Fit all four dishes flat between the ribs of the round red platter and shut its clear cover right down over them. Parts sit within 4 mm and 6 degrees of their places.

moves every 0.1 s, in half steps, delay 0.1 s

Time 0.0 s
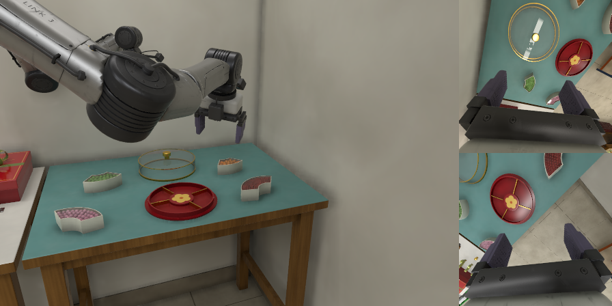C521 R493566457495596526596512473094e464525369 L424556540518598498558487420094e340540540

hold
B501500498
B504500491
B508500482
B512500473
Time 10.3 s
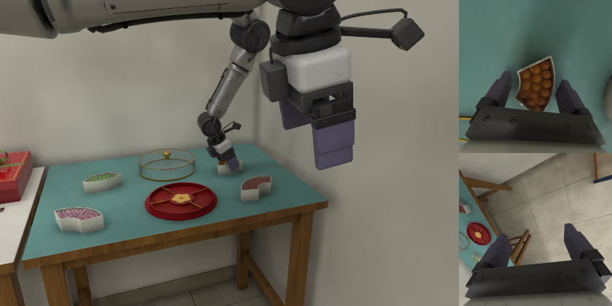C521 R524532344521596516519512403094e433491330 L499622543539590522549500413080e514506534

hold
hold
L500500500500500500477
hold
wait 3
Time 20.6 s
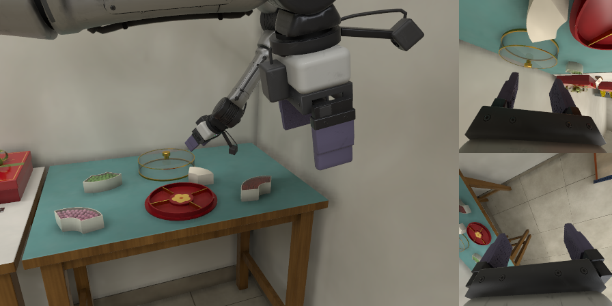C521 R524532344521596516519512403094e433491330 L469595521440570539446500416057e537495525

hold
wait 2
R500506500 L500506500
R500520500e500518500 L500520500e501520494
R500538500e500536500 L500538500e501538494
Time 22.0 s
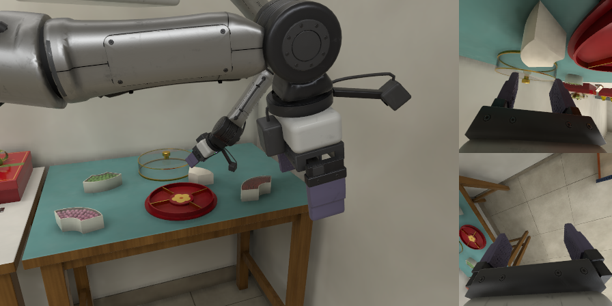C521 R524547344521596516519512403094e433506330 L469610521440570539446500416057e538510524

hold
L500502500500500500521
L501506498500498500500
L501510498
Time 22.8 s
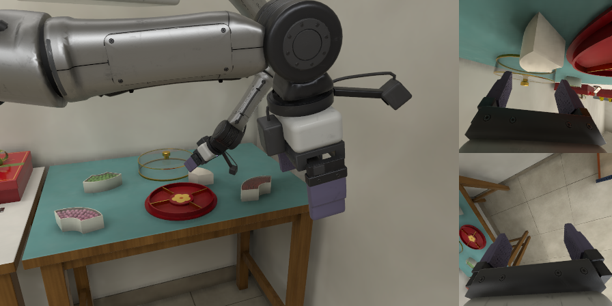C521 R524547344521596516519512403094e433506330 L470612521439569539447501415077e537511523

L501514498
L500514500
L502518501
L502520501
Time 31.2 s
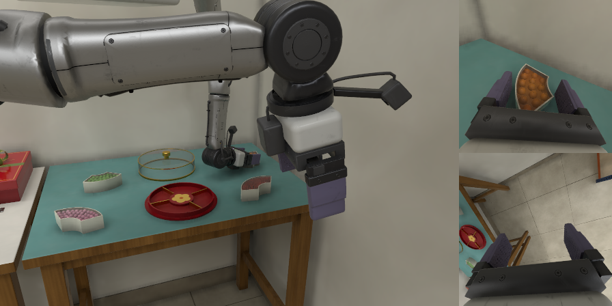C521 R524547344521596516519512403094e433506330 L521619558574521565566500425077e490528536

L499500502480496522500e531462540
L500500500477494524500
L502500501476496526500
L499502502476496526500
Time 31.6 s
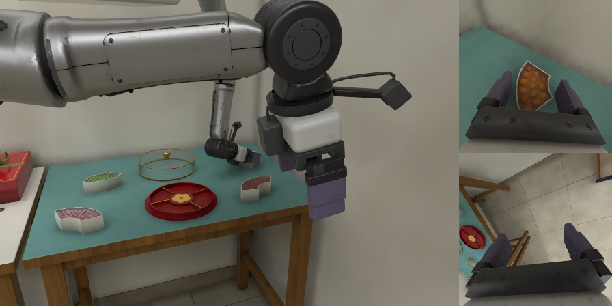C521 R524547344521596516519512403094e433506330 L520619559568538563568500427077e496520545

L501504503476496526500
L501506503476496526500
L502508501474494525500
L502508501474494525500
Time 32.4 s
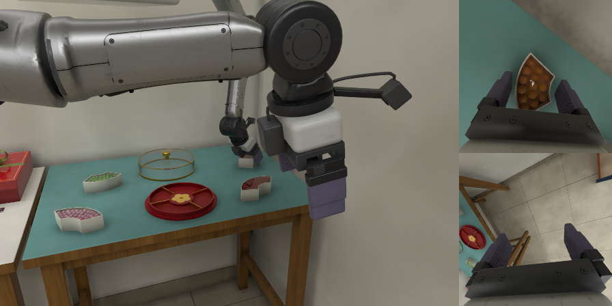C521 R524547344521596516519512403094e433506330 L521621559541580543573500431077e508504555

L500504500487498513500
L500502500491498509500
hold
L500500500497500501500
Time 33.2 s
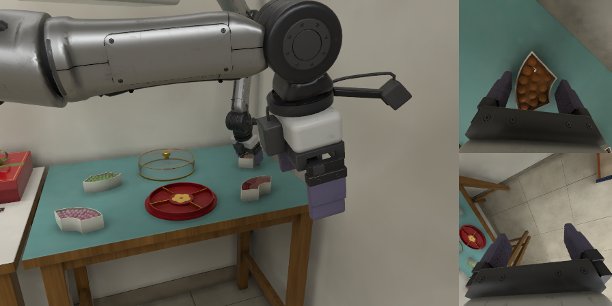C521 R524547344521596516519512403094e433506330 L520622559529590532575500433077e511500557

hold
hold
hold
hold
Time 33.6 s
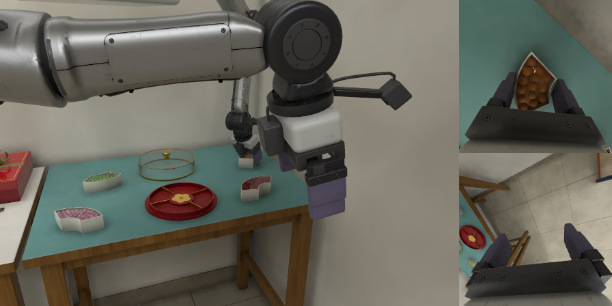C521 R524547344521596516519512403094e433506330 L521622559530590533575500433062e511500557

hold
hold
L496484498500498500500
L490468493500494500500
L478456480500492500500
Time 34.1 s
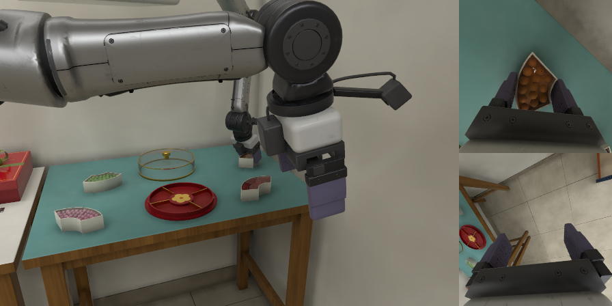C521 R524547344521596516519512403094e433506330 L520621559529590533575500434061e511499557

L464454464499488502500
L446460447500486500500
L436468435500484500500
L425478430500484500500
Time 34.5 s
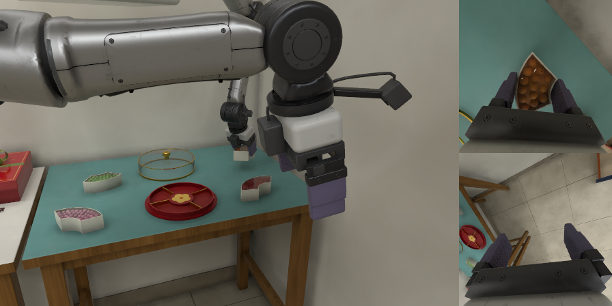C521 R525547344521596516519512403094e433506330 L513612552526590535580500440061e513493560

L426486428500484500500
L426492428500484500500
L426494428500484500500e464544487
L426498428500484500500
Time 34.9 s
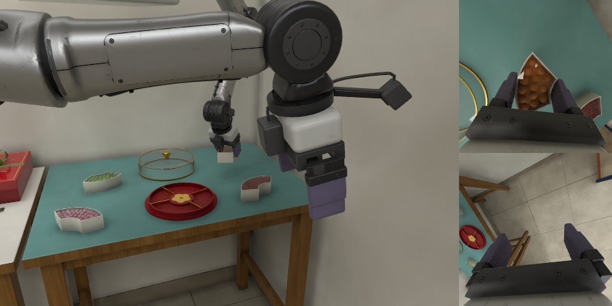C521 R524547344521596516519512403094e433506330 L497608536522590538587500451061e507499559

L427500426500484500500
L425500427500482500500
L425500427500482500500
L425500427500484500500
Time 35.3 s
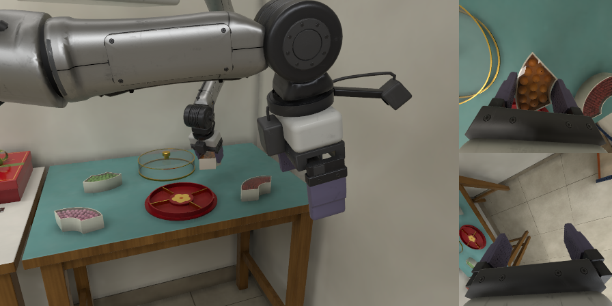C521 R524547344521596516519512403094e433506330 L481608520517590540593500462061e497509555

L425500427500484500500
L426500428500484500500
L426500428500484500500
L426504428499484502500
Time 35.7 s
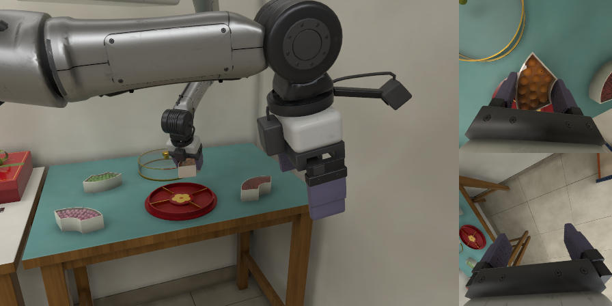C521 R524547344521596516519512403094e433506330 L465608504512590542597499474061e483520547

L430506430499484502500
L440512441500488500500
L452520454500492500500
L471524472500496500500
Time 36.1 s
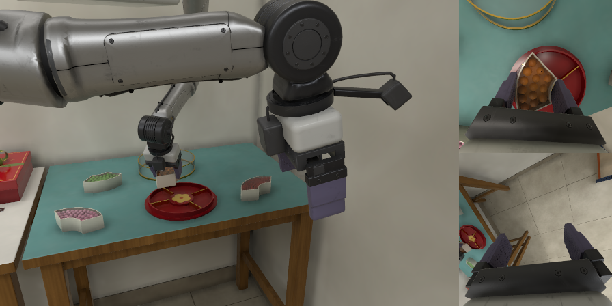C521 R524547344521596516519512403094e433506330 L452609490507590543599500484061e470528537

L490524488
L499520497
L500514500
L498508499
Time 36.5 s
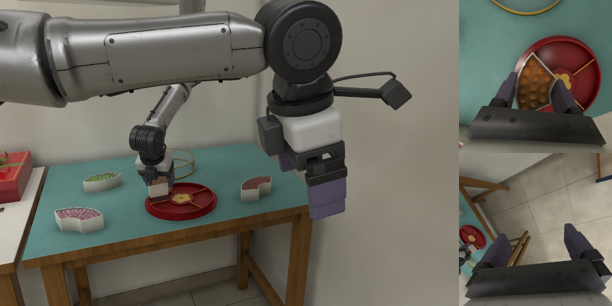C521 R525547344521596516519512403094e433506330 L446614485506590544599500487061e466531532

L500504500
hold
hold
L502504501500498500500
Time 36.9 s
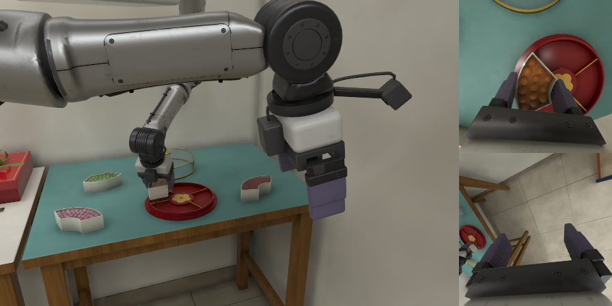C521 R524547344521596516519512403094e433506330 L446616485506590543599500487061e466532531

L500508500
L500510500
L500512500
L500512500
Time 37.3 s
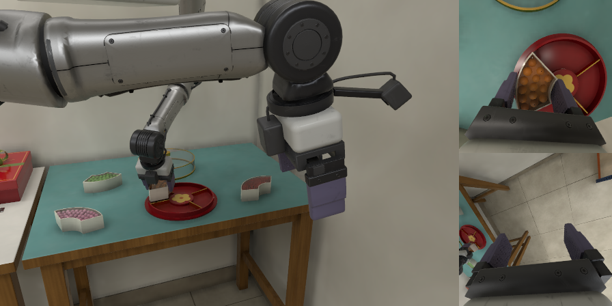C521 R524547344521596516519512403094e433506330 L446617485506590544599500488061e466532530

L500512500
L500510500
L501508498
L501508498
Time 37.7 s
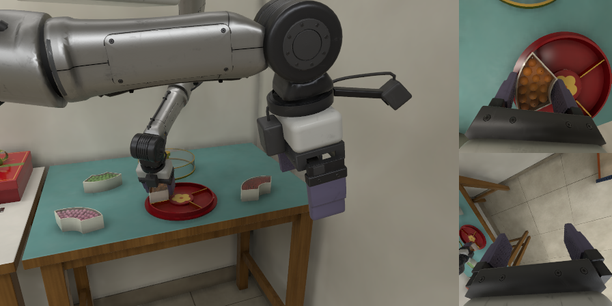C521 R524547344521596516519512403094e433506330 L446620485506590544599500488061e466533529

L500506500
hold
hold
L499502502500500500519
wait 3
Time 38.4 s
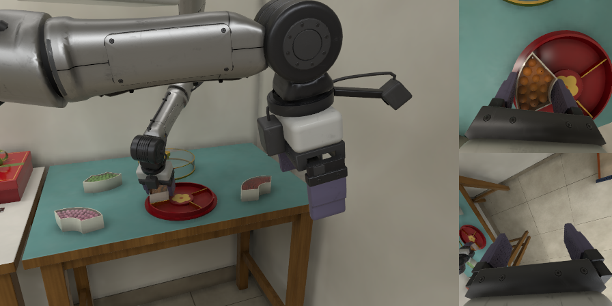C521 R524547344521596516519512403094e433506330 L446621485506590544599500488061e465533528

hold
hold
hold
hold
R500496500 L500496500
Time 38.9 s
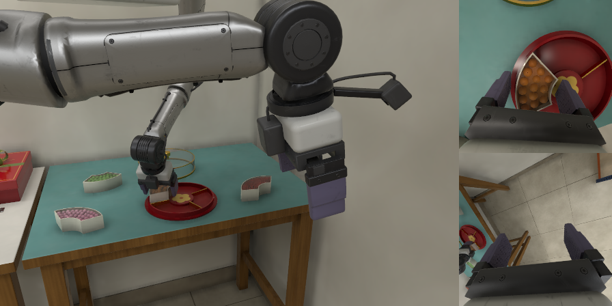C521 R524547344521596516519512403094e433506330 L446621485506590544599500488080e465533528

R500484500e500484500 L501484498e507484499
R500466500e500466500 L500468500e505468498
R501454498e500456500 L501454498e502456501
R500448500e501454498 L500446500e502454505
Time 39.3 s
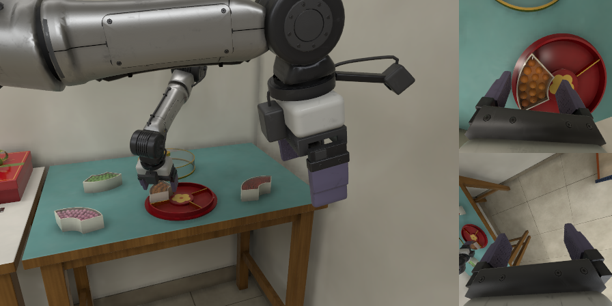C521 R525542344521596516519512403094e433502330 L446616485506590544599500488080e466529529

R500452500e501456498 L499452502e500456504
R500458500e500460500 L499460502e500460500
R498462499e500460500 L500460500e500460500
R500464500e500460500 L500462500e501460498
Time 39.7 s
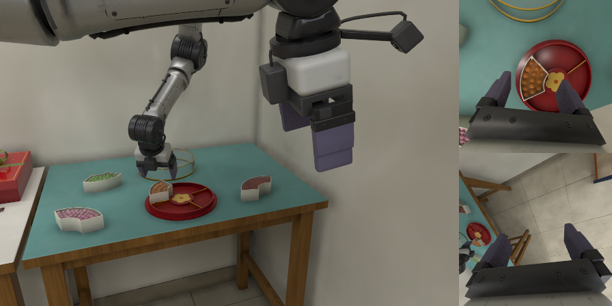C521 R524532344521596516519512403094e433493330 L446606485506590544599500488080e466520529

R500474500e500464504 L500474500e499464493
hold
R500498500
hold
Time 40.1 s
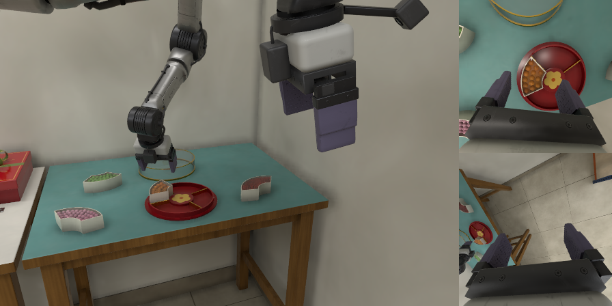C521 R524527344521596516519512403094e433486330 L446601485506590544599500488080e466513528

hold
hold
hold
L497500501498496499500
L487504503496488500500
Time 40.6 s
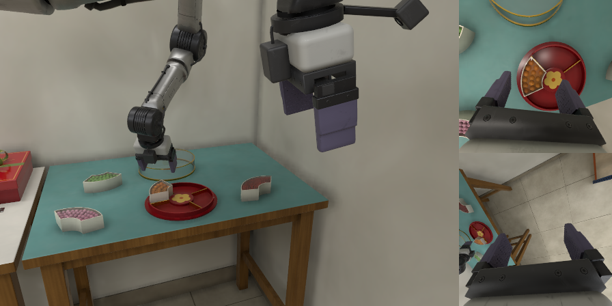C521 R524527344521596516519512403094e433486330 L446601485506590544599500488080e466513528

L475510505493478501500
L464516509491470500500e484492510
L454520513489458499500e481490511
L443520516487448500500e474486516
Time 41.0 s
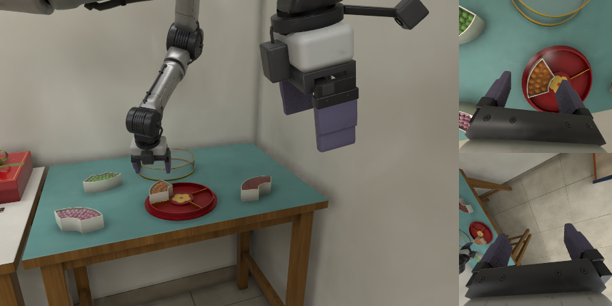C521 R524527344521596516519512403094e433486330 L440604486498592539600499507080e463512530

L434520516486438502500e468482520
L429518518487430503500e463478522
L423514520489424504500e460476523
L421510524493418505500e460474523
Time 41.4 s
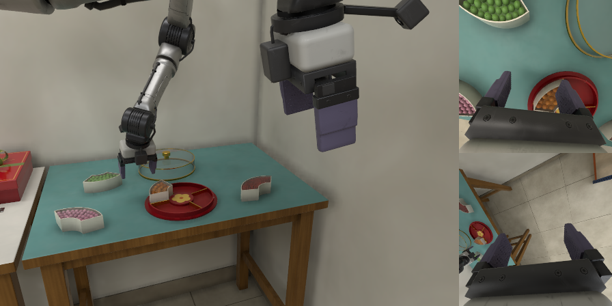C521 R524527344521596516519512403094e433486330 L425608490481595524585503553080e456508533

L422506526495414506500e460470523
L425500525498412508500e460468523
L430494524500412509500e460468523
L437490524502414510500e463468522
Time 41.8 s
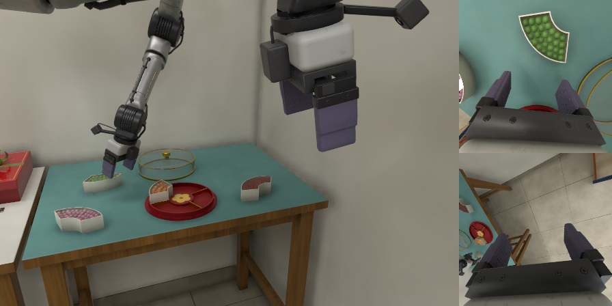C521 R524527344521596516519512403094e433486330 L409609495467594504535508593080e447502538

L445488526504418511500e466468519
L453486523505426512500e470472516
R500500500 L460484523505434512500e473474514
L468486520505444509500e479476512
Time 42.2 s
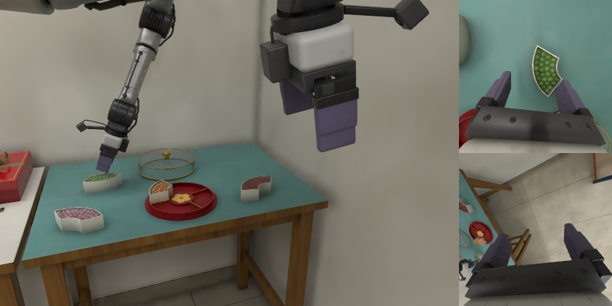C521 R524527344521596516519512403094e433486330 L397607500462591486476505597080e440495542

L476488517504454506500e482480509
L483490512504466506500
L489492508502480505500
L496498504501492503500
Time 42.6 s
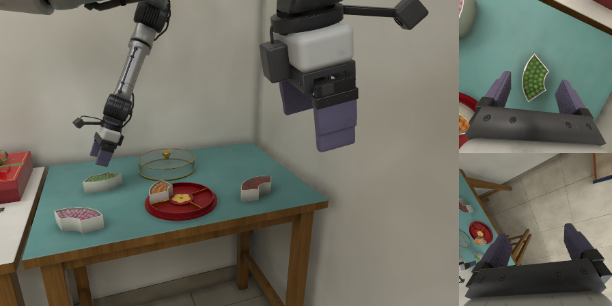C521 R524527344521596516519512403094e433486330 L392604504463590477448501586080e436491544

L499500502500498500500
hold
hold
L500512500
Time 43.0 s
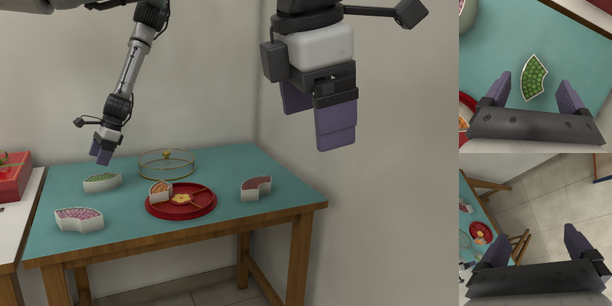C521 R524527344521596516519512403094e433486330 L392604504463590476445500583080e435490544

L500526500
L501542498
L501554498
L501558498
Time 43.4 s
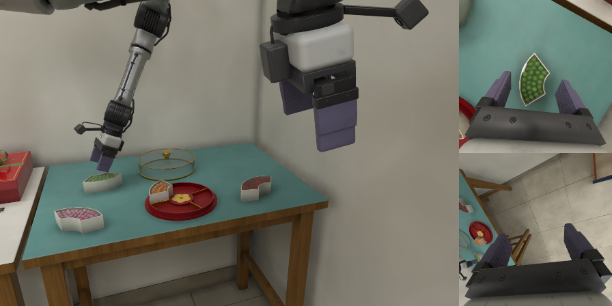C521 R524527344521596516519512403094e433486330 L392611504463590476445500584080e436495540

L502556501
L499542502
L500528500
L500514500
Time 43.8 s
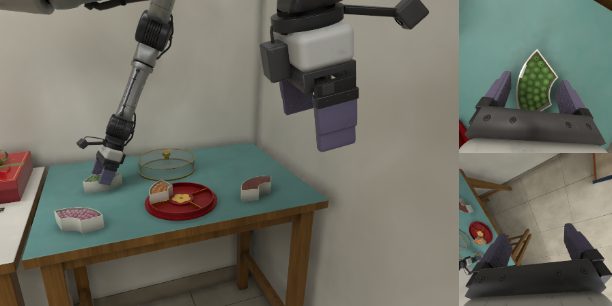C521 R524527344521596516519512403094e433486330 L392621504463590476445500584080e439505529

hold
hold
hold
L499500502500500500478
hold
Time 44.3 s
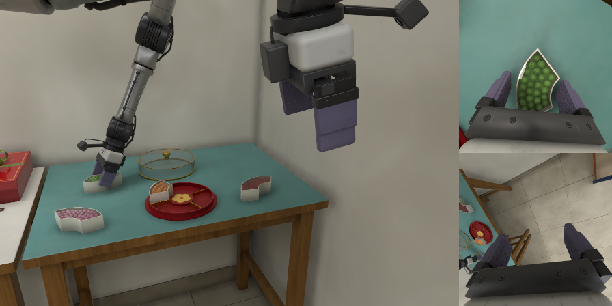C521 R524527344521596516519512403094e433486330 L392623504463590476445500584080e440506527

hold
hold
hold
hold
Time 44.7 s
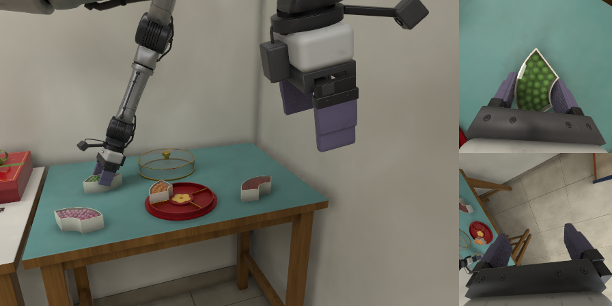C521 R524527344521596516519512403094e433486330 L392623504463590476445500584063e440506527

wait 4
L503484499500496500500
L508466497500490500500
L522452495500484500500
L539444488500480500500
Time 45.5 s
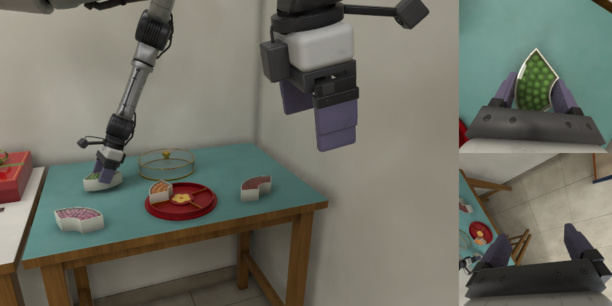C521 R524527344521596516519512403094e433486330 L392619504464590475442500582063e439503531

L563446480500476500500
L581454476500472500500
L595466471498470499500
L597476470498470499500e536488531
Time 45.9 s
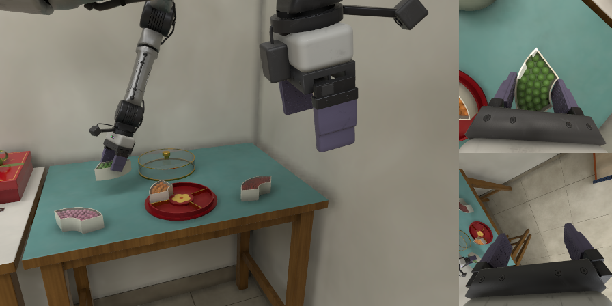C521 R524527344521596516519512403094e433486330 L405608500469590469429499570063e440493545

L599486471500472500500
L600492469500472500500
L601496467498470499500
L599498471498470499500
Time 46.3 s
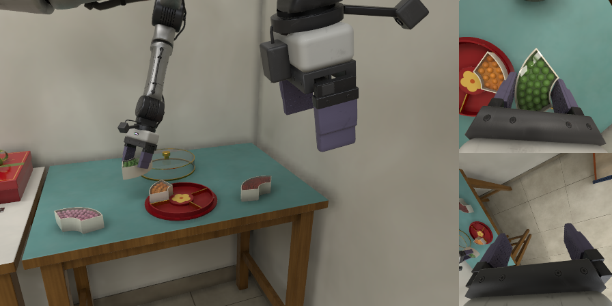C521 R524527344521596516519512403094e433486330 L427604494476590463415499553063e448492550

L601500472500470500500
L601500472501472498500
L602502470501472498500e527516495
L599504471500470500500
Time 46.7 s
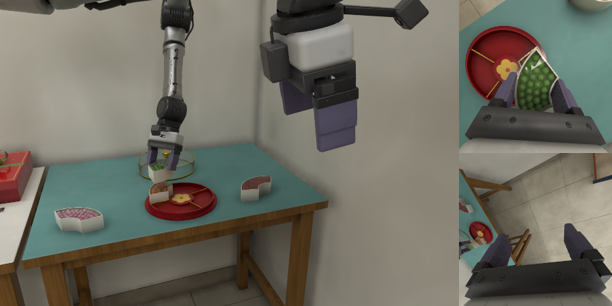C521 R524527344521596516519512403094e433486330 L449604488485590459406500533063e454493551

L598510473500470500500
L591518474500474500500
L576528477500478500500
L556534485500484500500
